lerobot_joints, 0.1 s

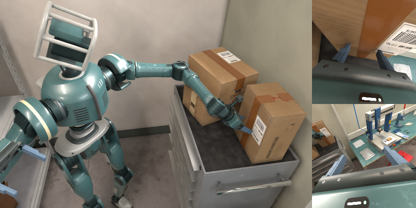R joints -2 54 76 141 -77 94 9, 292 -359 355, 88 34 -34, 37 -93 4, 110. L joints 84 46 -85 77 -144 80 83, 658 421 150, 54 56 -63, 73 -69 1, 77. Torso joints 489. Camera 813 -432 938, -47 59 -65, 79 62 -1
{"right_j1.pos": -1.7, "right_j2.pos": 54.0, "right_j3.pos": 75.7, "right_j4.pos": 141.1, "right_j5.pos": -77.1, "right_j6.pos": 93.8, "right_j7.pos": 8.7, "right_grip.pos": 100, "left_j1.pos": 84.4, "left_j2.pos": 46.3, "left_j3.pos": -85.3, "left_j4.pos": 77.0, "left_j5.pos": -144.4, "left_j6.pos": 79.5, "left_j7.pos": 82.7, "left_grip.pos": 70, "t1.pos": 488.7}

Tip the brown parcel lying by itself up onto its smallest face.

{"right_j1.pos": -1.7, "right_j2.pos": 54.2, "right_j3.pos": 75.4, "right_j4.pos": 141.1, "right_j5.pos": -77.2, "right_j6.pos": 93.6, "right_j7.pos": 8.9, "right_grip.pos": 100, "left_j1.pos": 83.4, "left_j2.pos": 43.3, "left_j3.pos": -86.2, "left_j4.pos": 65.6, "left_j5.pos": -143.9, "left_j6.pos": 71.3, "left_j7.pos": 79.1, "left_grip.pos": 70, "t1.pos": 488.4}
